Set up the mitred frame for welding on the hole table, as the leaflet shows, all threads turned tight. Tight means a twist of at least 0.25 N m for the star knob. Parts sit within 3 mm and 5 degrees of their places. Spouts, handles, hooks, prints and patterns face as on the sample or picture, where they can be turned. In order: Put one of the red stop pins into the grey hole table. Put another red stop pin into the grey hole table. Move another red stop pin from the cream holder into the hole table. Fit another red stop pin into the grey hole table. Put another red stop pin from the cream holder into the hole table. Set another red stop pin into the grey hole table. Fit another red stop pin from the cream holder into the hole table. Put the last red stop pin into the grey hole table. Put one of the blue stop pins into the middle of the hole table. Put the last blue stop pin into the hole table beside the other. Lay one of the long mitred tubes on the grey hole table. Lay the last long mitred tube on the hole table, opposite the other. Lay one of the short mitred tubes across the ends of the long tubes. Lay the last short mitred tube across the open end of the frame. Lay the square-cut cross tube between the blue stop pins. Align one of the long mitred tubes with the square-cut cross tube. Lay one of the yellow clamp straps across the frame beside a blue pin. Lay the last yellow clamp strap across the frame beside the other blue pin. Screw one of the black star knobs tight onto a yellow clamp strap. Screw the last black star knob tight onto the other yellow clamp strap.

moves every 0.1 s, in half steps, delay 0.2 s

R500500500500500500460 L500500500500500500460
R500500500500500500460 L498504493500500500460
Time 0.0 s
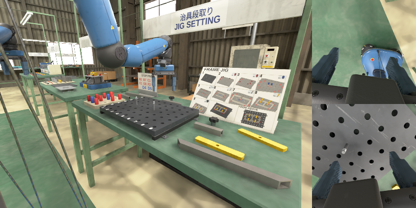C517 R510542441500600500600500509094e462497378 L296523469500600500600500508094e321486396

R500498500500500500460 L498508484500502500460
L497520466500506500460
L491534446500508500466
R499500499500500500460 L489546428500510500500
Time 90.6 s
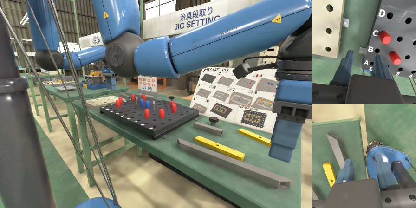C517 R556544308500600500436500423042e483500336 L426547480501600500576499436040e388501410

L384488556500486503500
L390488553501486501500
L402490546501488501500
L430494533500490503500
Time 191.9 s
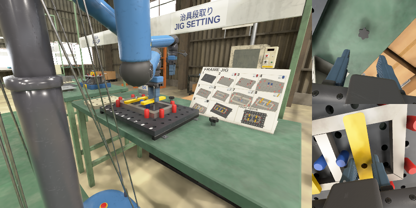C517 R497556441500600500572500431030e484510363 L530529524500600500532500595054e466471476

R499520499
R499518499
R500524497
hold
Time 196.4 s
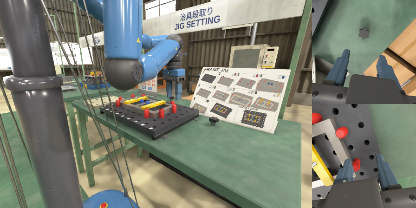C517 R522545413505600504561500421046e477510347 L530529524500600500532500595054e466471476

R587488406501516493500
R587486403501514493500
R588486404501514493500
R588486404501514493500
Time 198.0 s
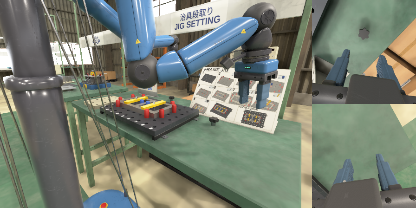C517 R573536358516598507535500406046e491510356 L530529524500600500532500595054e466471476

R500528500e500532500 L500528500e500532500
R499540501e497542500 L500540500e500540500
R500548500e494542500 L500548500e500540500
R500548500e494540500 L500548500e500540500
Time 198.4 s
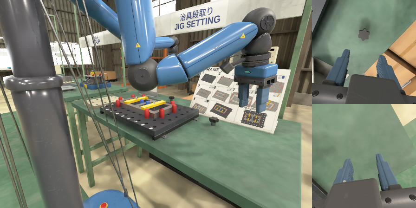C517 R573540357516598507535501406046e491514356 L530533524500600500532500595054e466474476

R500542500e497540500 L499542499e500540500
R499538499e500540500 L499538499e500538500
R499538499e499540499 L499538499e500538500
R500536500e500540500 L500536500e501538501
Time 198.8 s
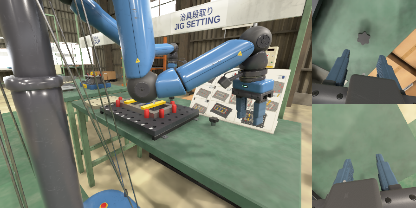C517 R574550358516598507535500406046e490522356 L530543524500600500532500595054e466483476

R500538500e500540500 L500538500e501538501
R500538500e500540500 L500538500e500538500
R500538500e500540500 L500538500e500538500
R500538500e500540500 L500538500e500540500
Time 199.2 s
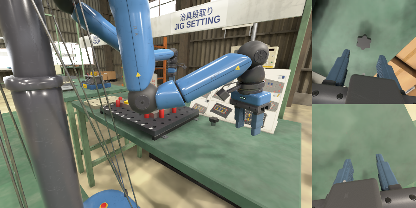C517 R574559357516598507535500406046e490531356 L530551524500600500532500595054e466492476

R500538500e500540500 L500536500e500540500
R500538500e500540500 L500536500e500540500
R500536500e500540500 L500536500e500540500
R499528499e503540500 L499530499e500540500
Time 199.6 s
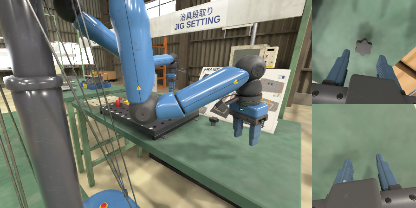C517 R574568357516598507535500406046e490540356 L530560524500600500532500595054e466501476

R499514499e503528500 L499516499e500528500
R500504500 L500504500
hold
hold
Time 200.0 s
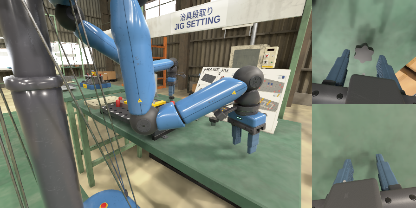C517 R573574357516598507535500406046e491548356 L530566524500600500532500595054e466509476

hold
hold
L500510500
L500522497
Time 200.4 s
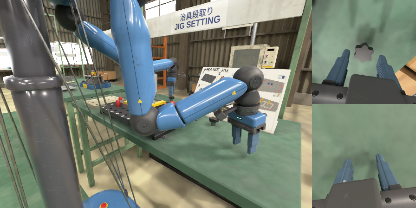C517 R573574357516598507535500406046e491548356 L530566524500600500532500595054e466508476

L500530497
L500532500
L500528500
L500522500
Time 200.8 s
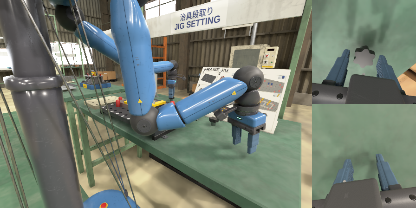C517 R573574357516598507535500406046e491548356 L530571523500600500532500595054e466509476

L500514500
hold
hold
hold
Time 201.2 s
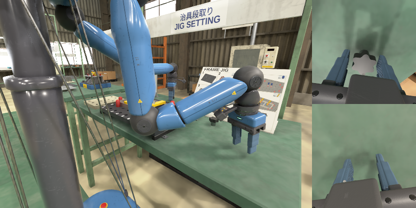C517 R574574357516598507535500406046e491548356 L530576524500600500532500595054e466508476

L499500499499500499460
L499500499499500499460
L500498500500500500460
L500498500
hold
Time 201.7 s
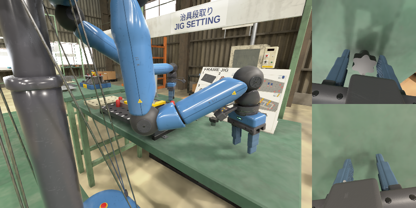C517 R574574357516598507535500406046e491548356 L530575523500600500532500595054e466508476

L500500500499500501460
L500500500500500500490
L500500500500500500490
L499500499500500500490
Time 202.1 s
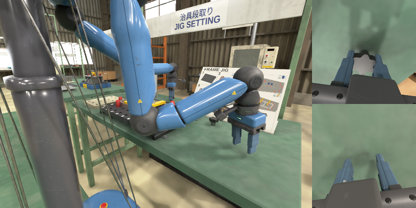C517 R573574357516598507535500406046e491548356 L530575524500600500532500595037e467507476

hold
hold
hold
hold
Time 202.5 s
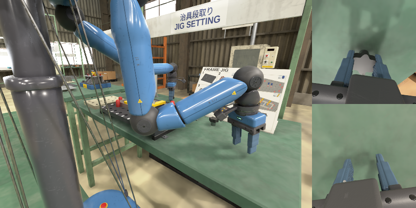C517 R574574357516598507535500406046e491548356 L530575523500600500532500595037e466508476

hold
R500496500 L500496500
R500486500e500488500 L500488500e501486501
R500474500e497474500 L500474500e501472501
R499464499e497462500 L500460500e500460500
R499454499e500458500 L499452499e500460500
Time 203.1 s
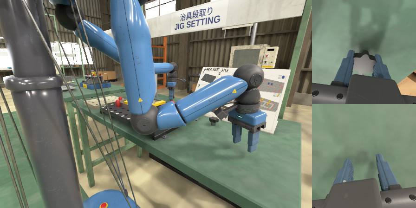C517 R574571358516598507535500406046e491547356 L530573524500600500532500595037e466507476

R500444500e506456500 L499442499e499460499
R500450500e503458500 L499450499e500458500
R500458500e499458499 L501458501e501456501
R500460500e497460500 L500460500e501458501
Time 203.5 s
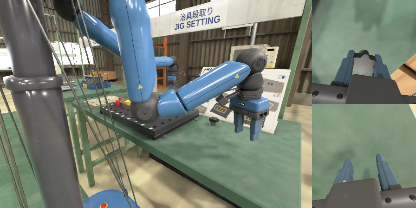C517 R574561357516598507535500406046e491538356 L530562523500600500532500595037e466498476

R500460500e497460500 L500458500e500458500
R499456499e500458500 L499456501e500458500
R499458499e500460500 L499456501e500458500
R500458500e500460500 L500456500e500460500
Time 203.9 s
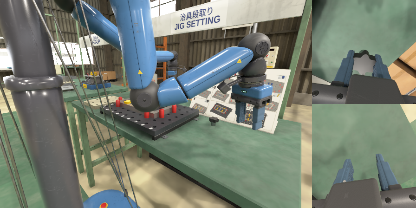C517 R574552358516598507535500406046e491528356 L530554523500600500532500595037e466489476

R500462500e497460500 L499462499e500460500
R500460500e497458500 L499460499e500458500
R500458500e497458500 L500458500e500456500
R500464500e497458500 L500464500e501456501
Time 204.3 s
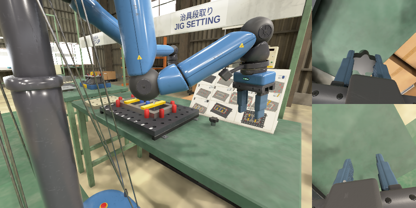C517 R573543357516598507535500406046e491519356 L530545524500600500532500595037e466480476

R499476499e494466500 L500476500e501462501
R499490499e494484500 L499488499e501480501
hold
L500500500
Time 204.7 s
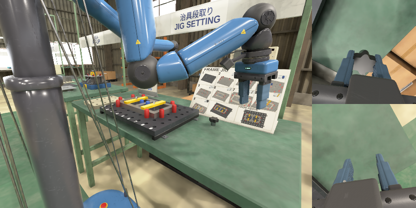C517 R573536357516598507535500406046e491511356 L530538524500600500532500595037e466471476

hold
hold
R499504513499486499508 L491498492501500499500
R498510528497468500500 L480500481503500497500
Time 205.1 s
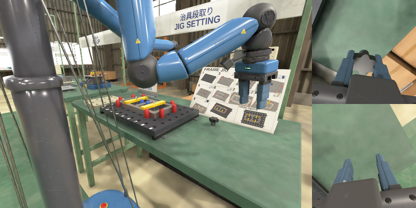C517 R574536357516598507535500406046e491510356 L530538524500600500532500595037e466470476

R496520548494448500500 L465504467503498494500
R495528564494430500500 L454506456504498493500
R492530570493424502500 L439508442504500493500
R493528568492424500500 L430510434504500493500
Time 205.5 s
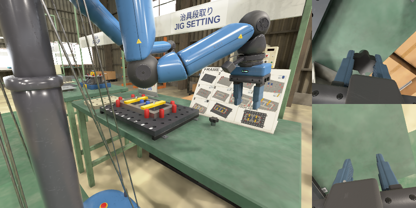C517 R573540365514599508561498421053e490510357 L525539518503600502531497595037e460480471

R495528569493424499500 L425510428504500493500
R493530571494422500500 L419510423506500494500
R493532571493420502500 L417512422
R495532572492418500500 L416512420
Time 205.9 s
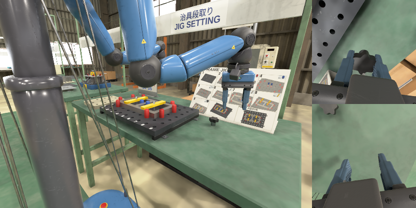C517 R572547381509599508595494469054e491510358 L509541504509599506531491595037e443498457

R495532572492418500500 L417512422
R495532572493418502500 L416514420496500504500
R495534572493418502500 L416514420492500509500
R493536571493420502500 L416514420492500512500
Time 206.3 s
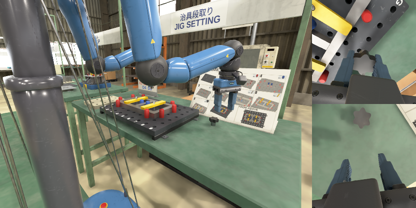C517 R570554397503600505595495530054e496509362 L491543486510599507531490595037e423508443

R496534562494430500500 L427516431492500512500
R498532548496446499500 L442520448493500510500
R498528528497468500500 L462522464495500509500
R499524510500488500500 L481522482
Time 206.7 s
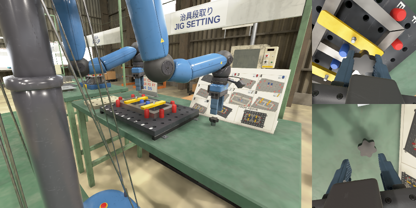C517 R569562411501600501564499577054e501508368 L474547471502600502531498595037e407510432

R500514500 L493514493
hold
R499500499
hold
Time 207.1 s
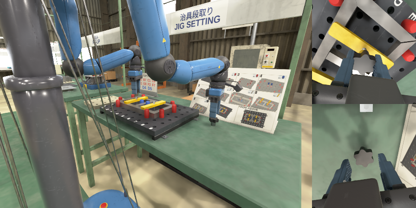C517 R569566414501600500556500583054e503507369 L470550467499600500531500595037e402510429

hold
L500502500
L497504500
L497506500
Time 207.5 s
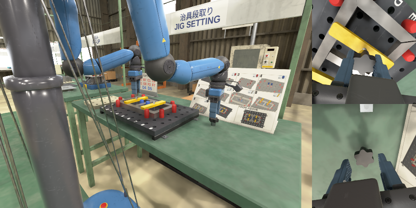C517 R569566414501600500556499583054e502507369 L470550467500600500531500595037e402510429

L500506500
L500508500
L497512500
L497512500
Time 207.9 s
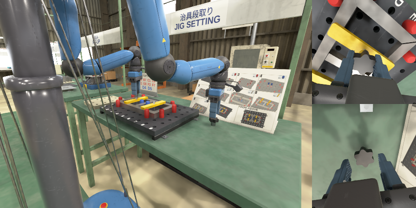C517 R569566414501600500557499582054e502507369 L470552467500600500531500595037e402510429

L499510499
hold
L497504500
hold
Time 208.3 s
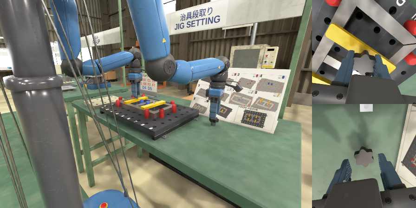C517 R569566414501600500557499582054e502507369 L470554467500600500531500595037e401510429

hold
L497504500499532501500
L497504500500568500500
L497504500499588499500
L499504501499598499500
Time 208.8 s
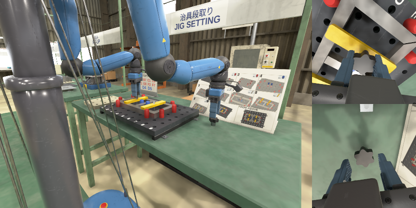C517 R569566414501600500557499582054e502507369 L470554467500600500540500592037e401510429

L499504501499602499500
L499504501499602499500
L500504500497604500500
L500504500497604500500
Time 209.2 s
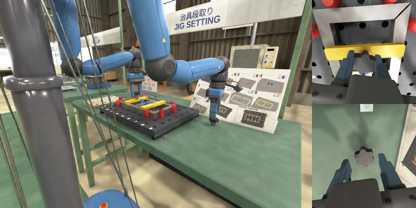C517 R569566414501600500557499582054e502507369 L470554467500600500590500544037e401510429

L500504500497604500500
L500504500497604500500
L500504500497604500500
L500504500497604500500
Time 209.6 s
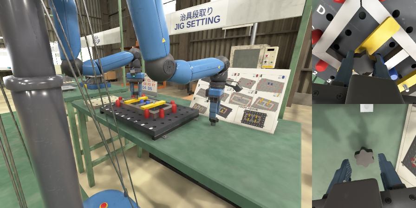C517 R569566414501600500557499582054e502507369 L470554467500600500595500469037e401510429

L500504500497604500500
L500504497497604500500
R501500501 L500504497497604500500
L500504497496604502500
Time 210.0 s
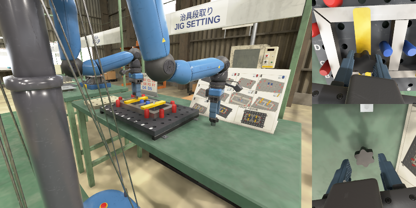C517 R569566414501600500557499582054e502507369 L470554467500600500546500411037e401510429

L500504497496604502500
L500504497496604502500
L500504497496602502500
L500504497496604502500
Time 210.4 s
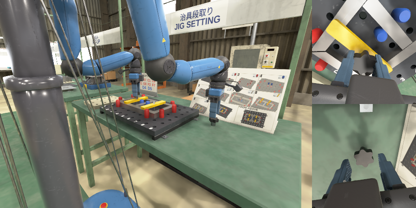C517 R569566414501600500557499582054e503507369 L470554467500600500471500404037e401510429

L497504497496604502500
L497504497496604502500
L497504497496604502500
L497504497497604500500
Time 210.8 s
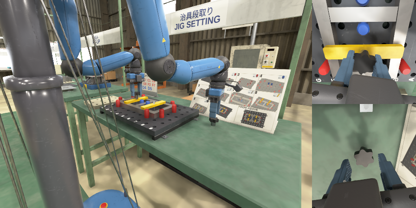C517 R569566414501600500557499582054e503507369 L470554467500600500412500452037e401510429

L497504497497602500500
L497504497499600501500
L497504497499594501500
L497504497499580501500
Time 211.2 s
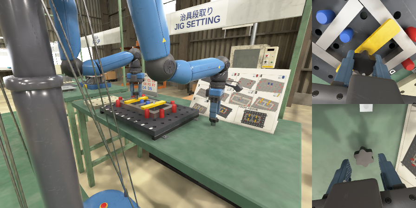C517 R569566414501600500557499582054e503507369 L470554467500600500404500526037e401510429

L497504497499548501500
hold
hold
hold
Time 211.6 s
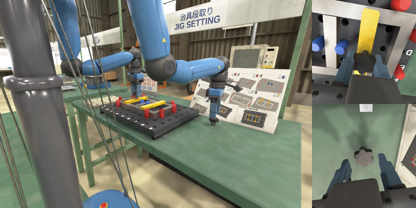C517 R569566414501600500557499582054e503507369 L470554467500600500432500573037e401510429

L500500500500500500500
hold
hold
hold
L500500500500500500514
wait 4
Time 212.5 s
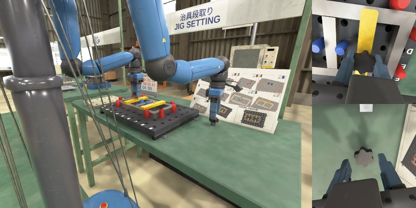C517 R569566414501600500557499582054e502507369 L470554467500600500433500574039e401510429

hold
L499500499499488501500
L499500499499458501500
L499500499499430501500
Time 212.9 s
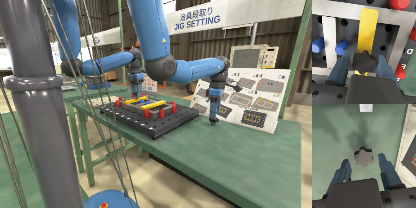C517 R569566414501600500557499582054e503507369 L470554467500600500432500573051e401510429

L500500500499412501500
L500500500501402501500
L500500500501398501500
L500500500501398501500
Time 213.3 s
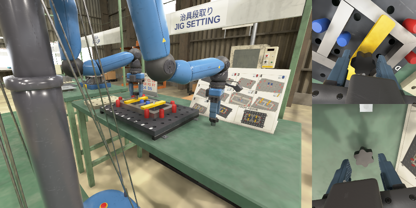C517 R569566414501600500557499582054e503507369 L470554467499600499403499526051e402510429

L500500500500398500500
L500500500500398500500
L500500500500398503500
L500500500500398503500
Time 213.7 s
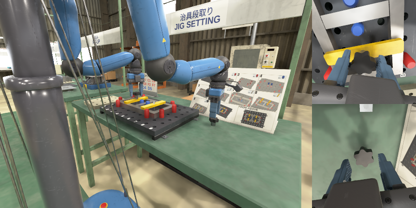C517 R569566414501600500557499582054e503507369 L470555467499600499413499451051e402510429

L500500500501398501500
L500498500501398501500
L499498499500398500500
L499500499500398500500
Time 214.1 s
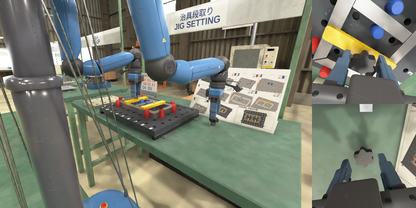C517 R569566414501600500557499582054e503507369 L470555467499600499472498404051e402510429

L500500500501398501500
L500500500501400501500
L500500500500400500500
L500500500500398500500
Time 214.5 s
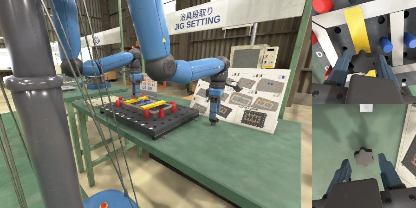C517 R569566414501600500557499582054e503507369 L470555467500600499547499412051e401510429

L500500500500396503500
L500500500500398503500
L500498500500400500500
L500498500500398500500
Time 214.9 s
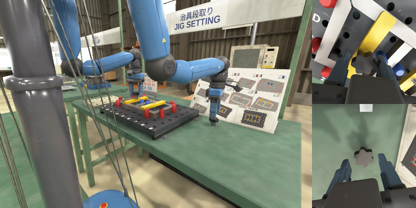C517 R569566414501600500557499582054e503507369 L470555467499600499595500470051e401510429

L500500500501398501500
L500500500501398501500
L499500499501398501500
L499500499500402500500
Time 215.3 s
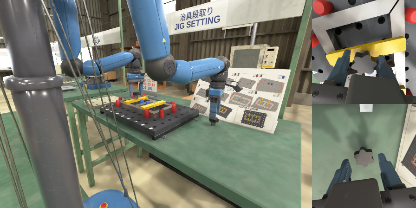C517 R569566414501600500557499582054e503507369 L470555467500600499589501545051e401510429

L500500500500412500500
L500498500500430500500
L500498500500464500500
L500500500
